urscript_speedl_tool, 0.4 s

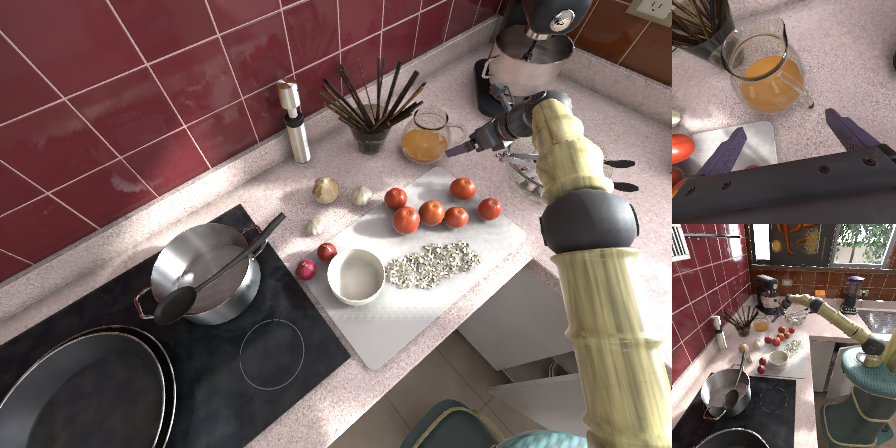R 311 599 609, -37 80 48, 79 0 62, 110. Camera 1602, -5 85 52, 100 6 0

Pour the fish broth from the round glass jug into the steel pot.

speedl(in_tool([-0.009, -0.003, 0.107, 0.01, -0.07, 0.00]), a=5)
rq_move(67)
